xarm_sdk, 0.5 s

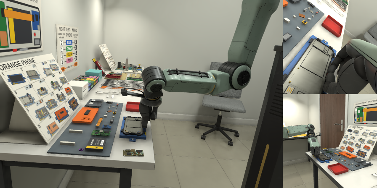R 259 347 18, 0 0 -100, 82 -57 0, 0, tips 22 48 129, 25 63 130, 8 53 89, -14 49 80. Base. Camera -387 771 376, 82 -50 -27, -50 -86 8
arm.set_servo_cartesian([258.7, 346.9, 17.8, 179.9, 0.0, 55.3])
arm.set_gripper_position(0)
arm.move_thumb(22.0, 47.7, 128.5)
arm.move_index(25.1, 63.3, 130.2)
arm.move_middle(8.4, 52.6, 88.8)
arm.move_ring(-13.6, 48.5, 79.7)
base.move(0.0, 0.0, 0.0)

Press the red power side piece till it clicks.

arm.set_servo_cartesian([257.6, 347.9, 7.2, 180.0, 0.2, 55.4])
arm.move_thumb(25.0, 65.0, 118.6)
arm.move_index(28.3, 46.6, 119.6)
arm.move_middle(8.4, 52.7, 80.4)
arm.move_ring(-13.6, 48.6, 73.4)
